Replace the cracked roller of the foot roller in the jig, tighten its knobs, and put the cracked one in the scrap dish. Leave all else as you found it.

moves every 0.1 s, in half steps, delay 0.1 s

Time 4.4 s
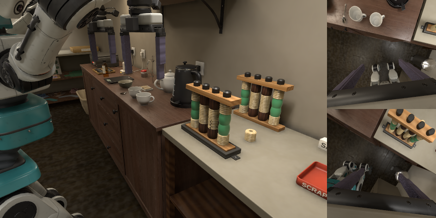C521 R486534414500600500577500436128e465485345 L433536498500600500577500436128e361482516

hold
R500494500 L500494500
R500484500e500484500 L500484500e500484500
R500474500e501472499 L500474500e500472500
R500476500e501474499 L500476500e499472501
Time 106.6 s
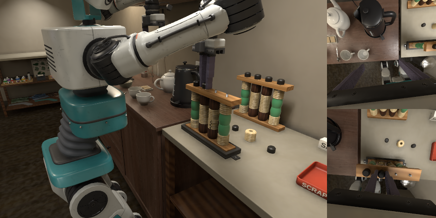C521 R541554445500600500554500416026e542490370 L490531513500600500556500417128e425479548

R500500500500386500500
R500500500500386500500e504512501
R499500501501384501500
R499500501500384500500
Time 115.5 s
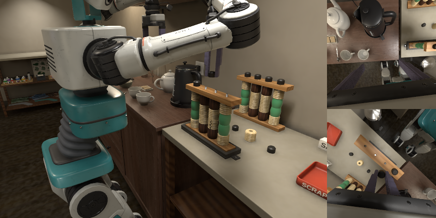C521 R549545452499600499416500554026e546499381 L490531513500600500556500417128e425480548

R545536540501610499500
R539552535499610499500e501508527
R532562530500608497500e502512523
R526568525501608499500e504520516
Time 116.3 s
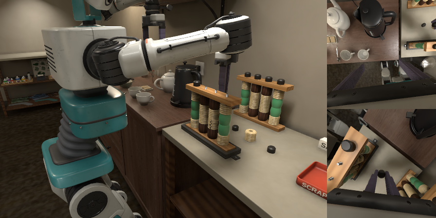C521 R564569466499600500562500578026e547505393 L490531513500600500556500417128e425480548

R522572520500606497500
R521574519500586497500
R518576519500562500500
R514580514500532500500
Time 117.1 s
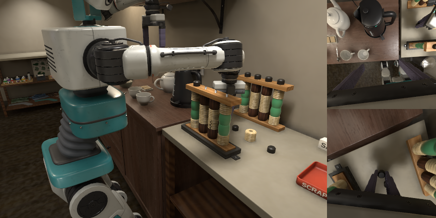C521 R571602473500600500600500498026e546520403 L490531513500600500556500417128e425480548

R500520500
R500508500
hold
R500500500
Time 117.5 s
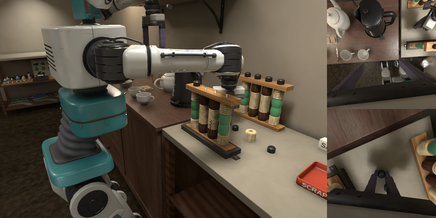C521 R571606473500600500600500498026e546522404 L490531513500600500556500417128e425479548

hold
R500500500500500500517
hold
hold
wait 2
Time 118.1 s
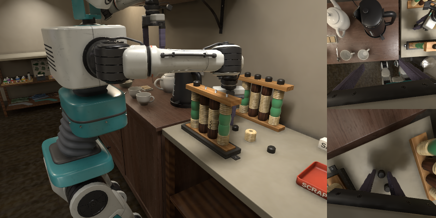C521 R571606473500600500600500498043e546522404 L490531513500600500556500417128e425479548

hold
R500498500
R500488500
R500474500
R499454499
R496434499500504500500
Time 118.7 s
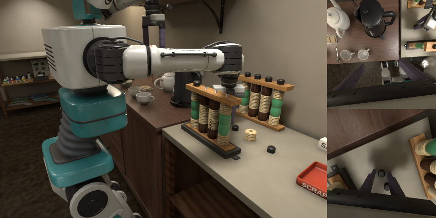C521 R571604473500600500600500498043e546521403 L490531513500600500556500417128e425479548

R490418496500524500500
R482414493499548501500e499448484
R476414490499578501500
R472416488499600501500
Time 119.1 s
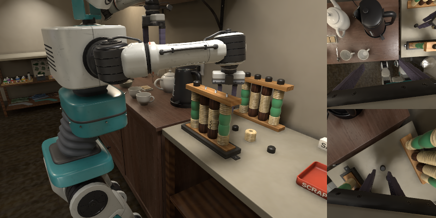C521 R569587472500600500598500480043e547512400 L490532513500600500556500417128e425479548

R469416488500610500500
R471418487500612500500e493452481
R468418487500612503500e489444486
R466420485500612503500
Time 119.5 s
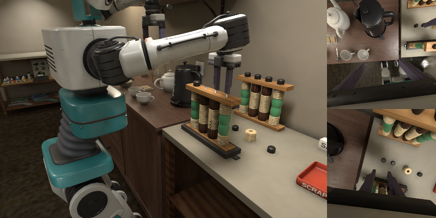C521 R562568469501600500553500415043e546502395 L490531513500600500556500417128e425480548

R465422484499612501500
R461428482500612500500
R452442479500612500500e483454477
R441456476499608501500e482454473
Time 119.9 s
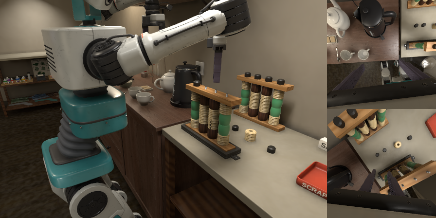C521 R554551465501600500471500404043e543491391 L490531513500600500556500417128e425480548

R434474472499590501500e486466469
R433494471500564500500e489478466
R442512475501534501500
R458522482500512503500
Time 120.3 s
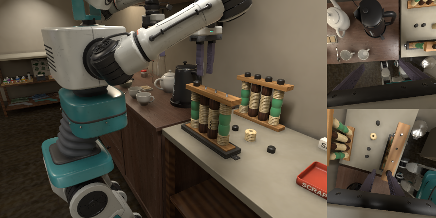C521 R540545459501600500418501443043e540483385 L490531513500600500556500417128e425480548

R478530491
R490536496
R497532500
R500526500500500500460
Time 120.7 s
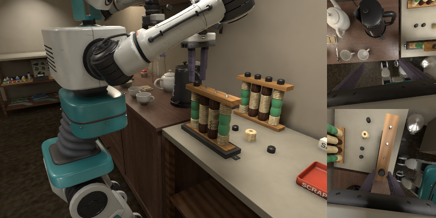C521 R534551457500600500415500447043e541485382 L490531513500600500556500417128e425480548

R500514500500500500460
R500504500500498500460
hold
R500500500500500500460
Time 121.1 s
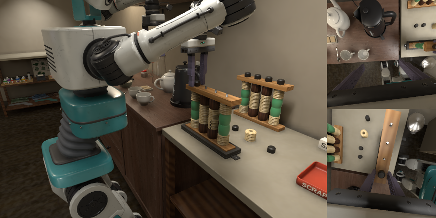C521 R534555457500600500415500447040e541486382 L490531513500600500556500417128e425480548

hold
hold
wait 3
R500500500500484500500
R500500500500464500500
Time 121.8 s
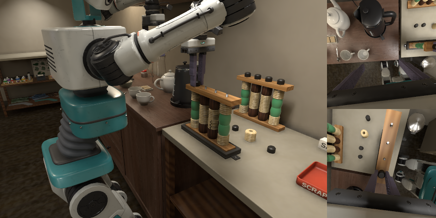C521 R534555457500600500416500445027e541487382 L490531513500600500556500417128e425480548

R500500500500430500500e504508501
R500500500500402500500
R500500500500390500500
R500500500500390500500e507518502
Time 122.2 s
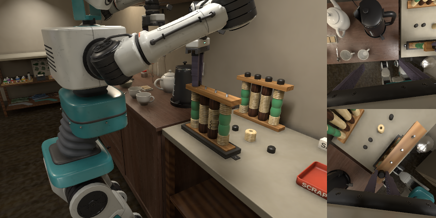C521 R534555457500600500460500408027e542489382 L490531513500600500556500417128e425479548

R500500500500390500500
R500500500500390500500
R500500500500390500500e506516503
R500500500500390500500
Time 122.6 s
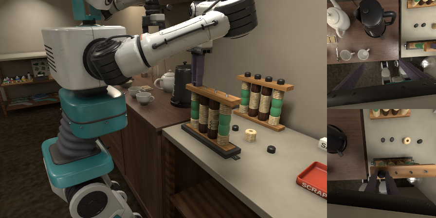C521 R534554457500600500542500409027e544493383 L490531513500600500556500417128e425480548

R500500500500390500500
R500500500500388500500e504512501
R499500499500388500500
R500500500500390500500
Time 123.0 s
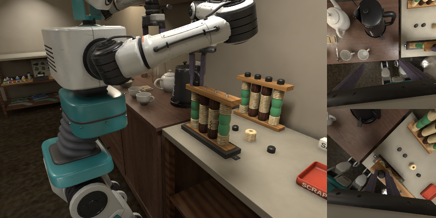C521 R534554457500600500596500471027e545497383 L490531513500600500556500417128e425480548

R500500500500390500500
R500500500500390500500e503510503
R500500500500390500500
R500500500500390500500
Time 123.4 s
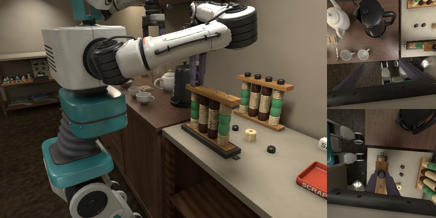C521 R534554457500600500585500552027e546500384 L490531513500600500556500417128e425479548

R500500500500388500500
R500500500500388500500e501508504
R500500500500390500500
R500500500500390500500
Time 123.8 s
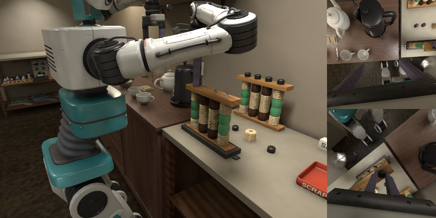C521 R534554457500600500518500598027e547503385 L490531513500600500556500417128e425480548

R500500500500390500500
R500500500500390500500e500500500
R500500500500388500500e497486497
R500500500500388500500
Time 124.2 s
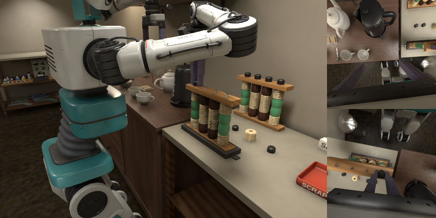C521 R534554457500600500438500579027e547505385 L490531513500600500556500417128e425480548

R500500500500390500500e501506501
R500500500500398500510
R500500500500436500500
R500500500500478500500
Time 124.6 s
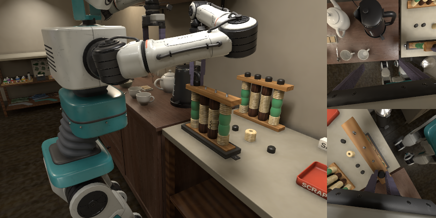C521 R534554457500600500401500513027e547505385 L490531513500600500556500417128e425479548

hold
hold
hold
R500500500500508500500
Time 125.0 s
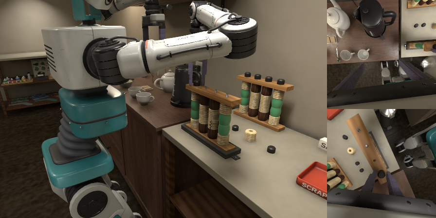C521 R534554457500600500400500509037e548506385 L490531513500600500556500417128e425479548

R500500500500548500500
R500500500500592500500e497486494
R500500500500612500500
R500498500500616500500
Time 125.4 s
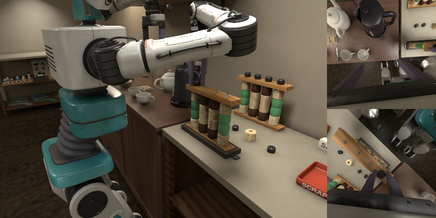C521 R534554457500600500415500553037e547505385 L490532513500600500556500417128e425480548

R500500500500616500500e496482496
R500500500500614500500
R500500500500614500500
R500500500500616500500e497488497
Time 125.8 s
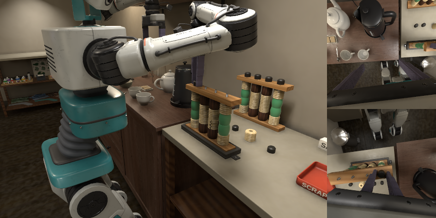C521 R534554457500600500487500599037e547501384 L490531513500600500556500417128e425480548

R500500500500616500500
R500500500500614500500e494480497
R500500500500614500500
R500500500500614500500
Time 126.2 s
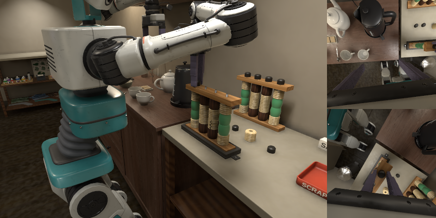C521 R534554457500600500568500573037e546498383 L490531513500600500556500417128e425480548

R500500500499616501500e494482500
R500500500500616500500
R499498501500614500500
R499500499500614500500e493482498
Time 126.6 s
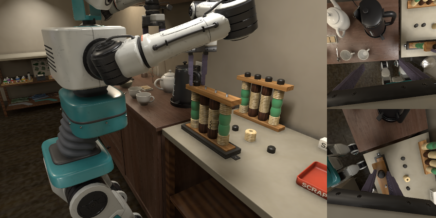C521 R534554457500600500600500494037e545494383 L490531513500600500556500417128e425480548

R500500500500616500500
R500500500500616500500e493480498
R500500500500614500500
R500500500500614500500e490478498
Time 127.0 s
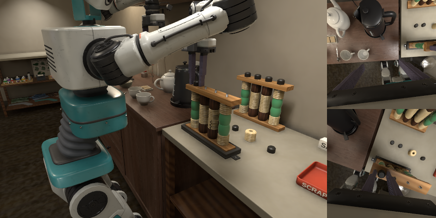C521 R534554457500600500559500419037e543491382 L490531513500600500556500417128e425480548

R500500500500614500500
R500498500500616500500
R500500500500616500500e490478498
R500500500500606500463
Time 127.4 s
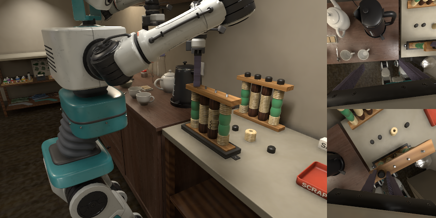C521 R534554457500600500476500403037e541486382 L490531513500600500556500417128e425480548

R500500500500566500500
hold
R500500500
R500500500500500500500
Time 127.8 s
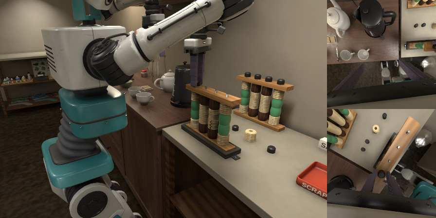C521 R534554457500600500440500420031e540483382 L490531513500600500556500417128e425480548

hold
hold
hold
R500500500500452500500
R500500500500402500500e507514499
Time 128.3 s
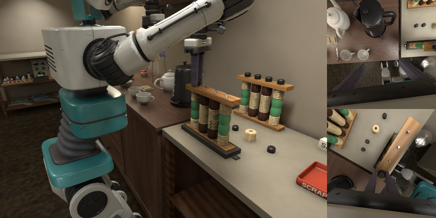C521 R534554457500600500443500418027e540483382 L490531513500600500556500417128e425480548

R500500500500386500500
R500500500501386501500
R500500500501384501500e510522499
R500500500500384500500
